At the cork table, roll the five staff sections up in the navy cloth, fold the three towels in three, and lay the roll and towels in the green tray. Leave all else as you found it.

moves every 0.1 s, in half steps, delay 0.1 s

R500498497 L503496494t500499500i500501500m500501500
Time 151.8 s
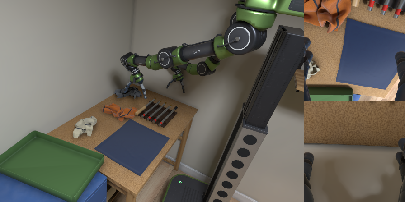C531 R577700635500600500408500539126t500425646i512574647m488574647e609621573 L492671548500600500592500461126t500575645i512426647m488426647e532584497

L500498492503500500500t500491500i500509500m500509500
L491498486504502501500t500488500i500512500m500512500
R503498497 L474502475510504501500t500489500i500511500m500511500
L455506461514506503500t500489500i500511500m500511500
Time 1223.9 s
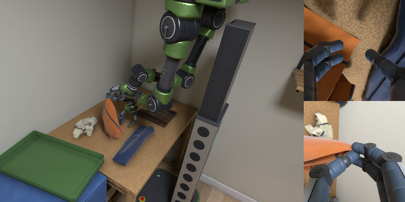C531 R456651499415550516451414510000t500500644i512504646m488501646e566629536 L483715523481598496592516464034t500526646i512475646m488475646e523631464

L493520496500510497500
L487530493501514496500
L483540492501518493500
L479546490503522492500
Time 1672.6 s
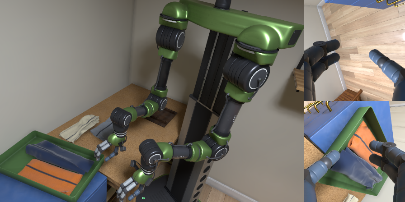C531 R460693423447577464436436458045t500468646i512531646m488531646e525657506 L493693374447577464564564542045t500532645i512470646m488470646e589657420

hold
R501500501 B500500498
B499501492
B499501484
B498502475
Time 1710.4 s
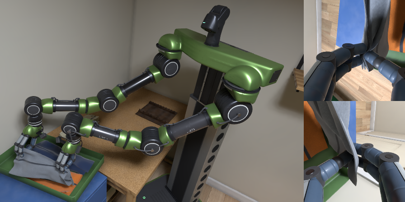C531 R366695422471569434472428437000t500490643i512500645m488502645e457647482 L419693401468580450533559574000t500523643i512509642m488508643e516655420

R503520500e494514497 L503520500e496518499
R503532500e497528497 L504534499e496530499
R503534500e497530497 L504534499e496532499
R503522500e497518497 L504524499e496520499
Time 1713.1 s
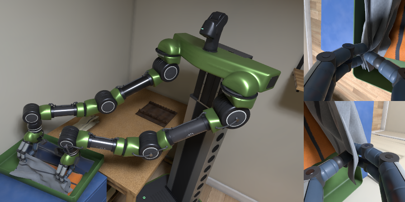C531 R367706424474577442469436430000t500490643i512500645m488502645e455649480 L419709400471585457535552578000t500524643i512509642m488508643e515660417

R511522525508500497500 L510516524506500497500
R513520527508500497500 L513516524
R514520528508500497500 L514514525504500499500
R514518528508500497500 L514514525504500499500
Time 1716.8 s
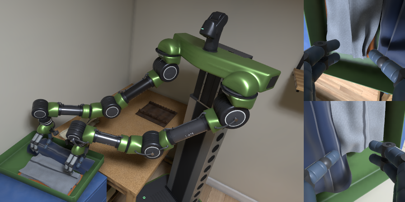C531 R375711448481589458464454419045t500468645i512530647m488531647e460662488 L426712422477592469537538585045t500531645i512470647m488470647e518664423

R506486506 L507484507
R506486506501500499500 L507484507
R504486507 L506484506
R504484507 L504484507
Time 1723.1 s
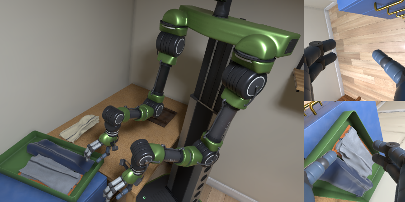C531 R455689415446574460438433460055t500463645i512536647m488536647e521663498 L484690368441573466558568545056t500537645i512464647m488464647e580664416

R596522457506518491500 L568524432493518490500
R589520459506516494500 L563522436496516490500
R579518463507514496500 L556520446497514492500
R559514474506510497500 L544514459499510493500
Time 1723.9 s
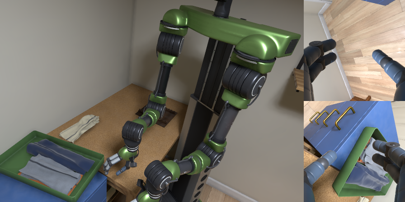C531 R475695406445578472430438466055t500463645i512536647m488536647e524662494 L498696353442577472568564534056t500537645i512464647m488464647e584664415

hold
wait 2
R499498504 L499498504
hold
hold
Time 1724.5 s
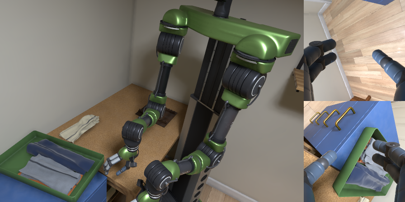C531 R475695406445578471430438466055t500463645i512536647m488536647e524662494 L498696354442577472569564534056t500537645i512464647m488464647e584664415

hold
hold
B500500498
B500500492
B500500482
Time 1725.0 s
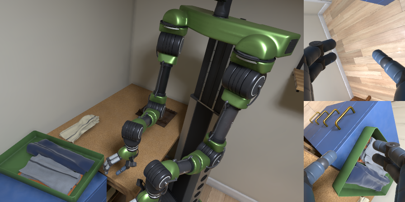C531 R475695406445578471430438466055t500463645i512536647m488536647e524662494 L498696354442577472569564534056t500537645i512464647m488464647e583664415

B499501472
B499501462
B499501453
B498501445
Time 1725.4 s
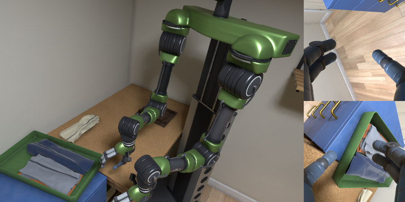C531 R468695418442578478426438474055t500463645i512536647m488536647e526662500 L485696364440577478572564526056t500537645i512464647m488464647e577664415

B498501438
B498501432
B498501427
B498501423
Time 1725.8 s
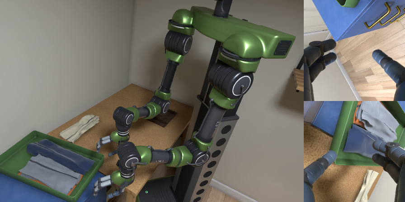C531 R460695438439578488423438487055t500463645i512536647m488536647e531662507 L467696381437577489575564514056t500537645i512464647m488464647e568664416

B498502419
B498502417
B498501417
B498501419
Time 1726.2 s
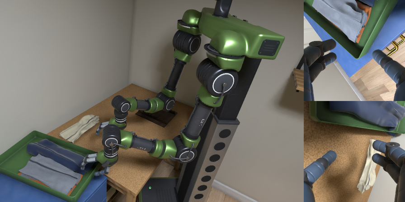C531 R454695472438578505422438508055t500463645i512536647m488536647e542662520 L446696415436577506576564493056t500537645i512464647m488464647e551664422

B498502421
B498502424
B498501428
R503500500 B498501434
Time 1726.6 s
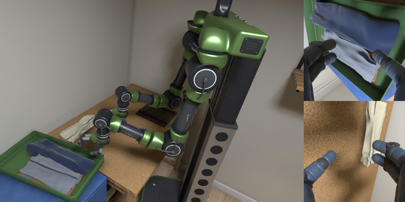C531 R456695497440578517425438523055t500463645i512536647m488536647e551662526 L437696443439577519573564478056t500537645i512464647m488464647e542664428

B498501440
B499501447
B499501456
B499501465
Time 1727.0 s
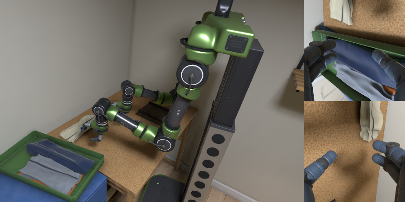C531 R462695518444578527430438536055t500463645i512536647m488536647e561662530 L434696468443577529568564465056t500537645i512464647m488464647e534664435

B499500475
B500500485
B501500494
B509500500
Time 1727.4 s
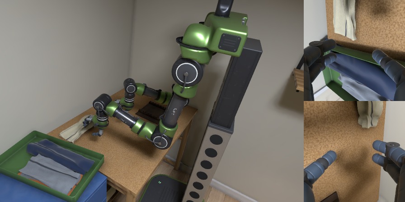C531 R465695525446578531433438540055t500463645i512536647m488536647e565662532 L433696477445577533566564461056t500537645i512464647m488464647e531664439

B522500504
B535500507
R490504504500500497500 B542501509
B545501509
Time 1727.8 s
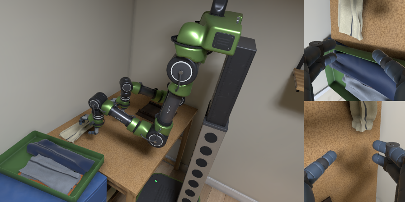C531 R456694527445578530433437539055t500463645i512536647m488536647e557662535 L425695479444576532566565462056t500537645i512464647m488464647e524664442

B542500508
B533500506
B519500504
hold
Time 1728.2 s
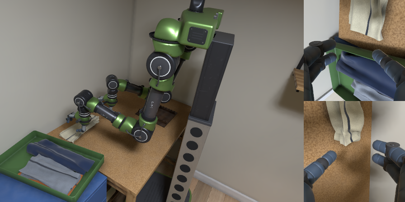C531 R437695532446579529431439538055t500463645i512536647m488536647e539662541 L408696483444577531568564463056t500537645i512464647m488464647e509664447

hold
hold
hold
hold
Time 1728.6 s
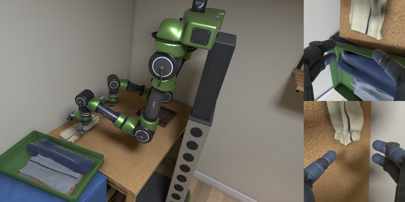C531 R439694531445578529431438537055t500463645i512536647m488536647e538662541 L410695482443576531567565464056t500537645i512464647m488464647e509664447

hold
hold
hold
hold
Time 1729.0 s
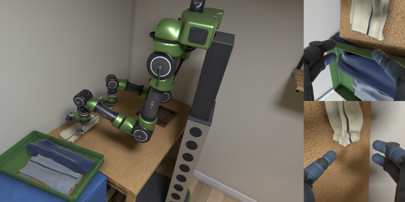C531 R438695531445579529431438538055t500463645i512536647m488536647e538662541 L408696482444577531568564464056t500537645i512464647m488464647e508664448

R506498500
hold
hold
R497502503499500499500t500503500i500497500m500498500 L500502503499500499500t500497500i500503500m500503500
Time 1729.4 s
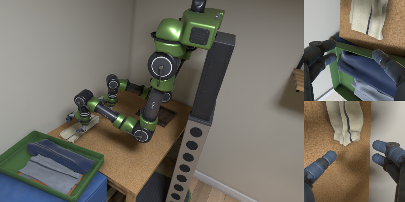C531 R438695531445579529431438538055t500463645i512536647m488536647e538662541 L409696482444577531567564464056t500537645i512464647m488464647e508664447

R494506503499500496500t500506499i500496499m500496499 L501506507497500494500t500494499i500505499m500504499
R487516504496498490500t500502500i500497500m500498500 L497516514494500492500t500497500i500503500m500502500
R480526509493498484500t500507499i500494499m500494499 L494524520493500487500t500493499i500506499m500506499
R473538513489498480500t500499501i500500501m500500501 L492536525491500486500t500501500i500499500m500500501
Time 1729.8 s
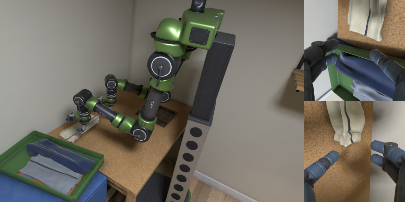C531 R437697532448581527429441538049t500467645i512533646m488533646e536662541 L408697484446579529570561462049t500533645i512468647m488467646e506664448

R469544514489498477500 L490542527491500486500i500499500
R469548514487498476500 L490548527490500487500t500503501
R472550511487498476500i500501500m500501500 L492548525490500484500m500499500
R475552511487498476500 L492548523489500483500
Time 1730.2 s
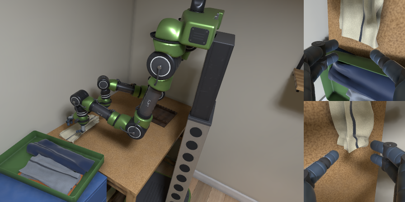C531 R431706534461590520420456541049t500466646i512533647m488533647e524658542 L406706489454586524575552459049t500534646i512468646m488467647e498662452

R477554511487498476500 L493550521490500482500
R480554511489498475500 L492552517489500480500
R482554510487498473500 L490554516489500480500
R483556509487498473500 L490556513487500476500
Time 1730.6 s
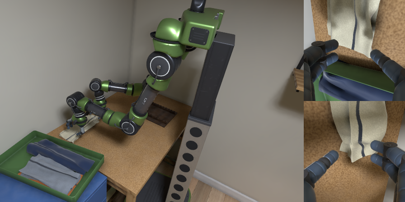C531 R427715536473595514415470543049t500466646i512533647m488533647e515654543 L405715491463591519580542456050t500534646i512468646m488467647e492660455

R486556509487498476500 L492556511487498473500
R490554507489498477500 L493554507483498469500
R494548506489498480500 L494548506483498466500
R496536504490500484500 L496534504484500468500
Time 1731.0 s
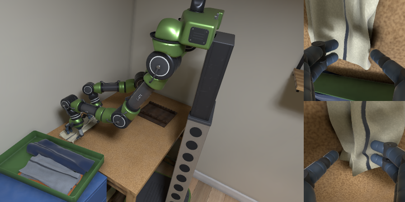C531 R425725537487599507411486543049t500466646i512533647m488533647e502645544 L403725493478597510585524454050t500534646i512468646m488467647e481655460

R500522503494500489500 L497522503487500473500
R503510503 L501510501491500483500
L503506500
R506504500 Lt500501500
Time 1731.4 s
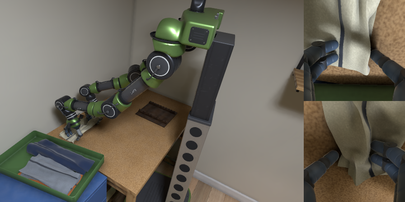C531 R424728537494600503410493544049t500466646i512533647m488533647e490634545 L403728493493600503588507453048t500533645i512468646m488467647e467646467

Rt500499500 Lt500502500
Lt500503500
hold
R504504501t500505500i500495500m500495500 Lt500496501i500505500m500505500
L501502501
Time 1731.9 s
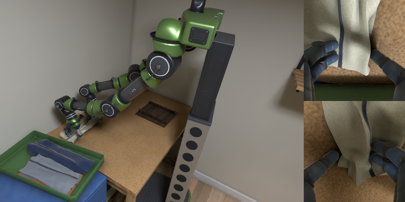C531 R424728537494600503410493544049t500467645i512533647m488533647e490634545 L402728493494600503588507453048t500533645i512468646m488467647e466645467

R503506503i500495500m500495500 Li500505500m500505500
R500506503t500505500i500495500m500495500 L497504503t500495500i500505500m500506500
Ri500495500m500495500 L496504504t500494500i500505500m500506500
R499506504i500495500m500495500 L494504503501500501500i500505500m500506499
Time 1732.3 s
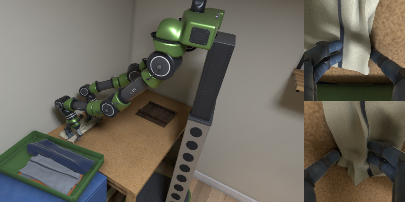C531 R425728537495600503410494544042t500468645i512527647m488527647e489632545 L403728493494600502588506453040t500531646i512474646m488474647e466645467

Ri500495500m500494500 L493504504i500505500m500506499
R496506504i500495500m500494500 Lt500494499i500505500m500505500
Ri500495500m500494500 L493504504t500493499i500505500m500504500
Rt500501500i500495500m500494500 Li500505500m500504500
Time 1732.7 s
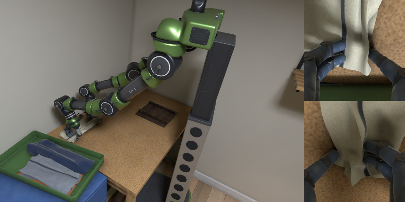C531 R424728537495600503410494544036t500467646i512521647m488521647e486629545 L402728494495600502588506453030t500528646i512481646m488481646e464643468

R499506504i500495500m500494500 L496504504t500495500i500505500m500505500
Rt500501500i500494500m500493500 L497502503t500495500i500505500
R500506503t500501500i500494500m500493499 L496504504i500505500m500504500
Rt500501500i500494500m500493499 Lt500494500i500505500m500505500
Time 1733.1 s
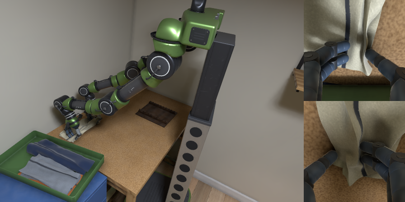C531 R423728538495600503410494544035t500465646i512516647m488517648e485628545 L401728494495600503588506453023t500525646i512486647m488485646e463643468

R501506501t500501500i500494500m500493499 L496504504t500494500i500505500m500505500
R500506503t500501500i500494500m500494500e486480500 L494504503i500505500m500505500
Ri500494500m500494500e484480501 Lt500493499i500505500m500505500
Rt500501500i500493499m500493499 L494504503t500493499i500505500m500505500
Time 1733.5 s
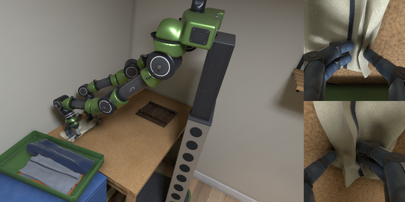C531 R423728538494600503410494544031t500462646i512509647m488511647e482624545 L401728494495600502588506453015t500523646i512492647m488490647e462642469

R504506501t500501500i500493499m500493499 Lt500493499i500505500m500505500
Rt500501500i500493499m500493499 Lt500493499i500506500m500506500
Rt500501500i500494500m500494500 Lt500498499i500506500m500506500
Rt500501500m500494500 Lm500506499
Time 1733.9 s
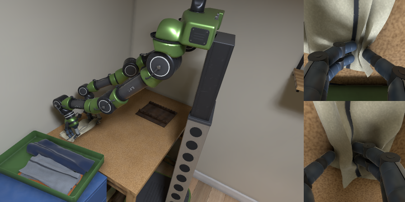C531 R422728538494600503410494544026t500461645i512504647m488506647e482624545 L400728495494600503588506453008t500520646i512496647m488494647e462641469

Rt500505499i500496498m500496498 Lt500489496i500507496m500507496
Rt500515498i500490495m500490495 Lt500479492i500512493m500512493
Rt500524494i500484491m500484491 Lt500473488i500517490m500515491
Rt500525493i500485491m500484491 Lt500477489
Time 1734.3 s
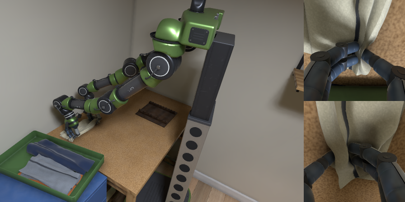C531 R422729538494600503410494544007t500472644i512494643m488497643e482624545 L400729495494600503588507453000t500516645i512500645m488500644e462642469

Rt500519494i500489494m500487494 Li500515492
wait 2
Rt500516495
hold
R504498501500500503500e517522500 L501498499
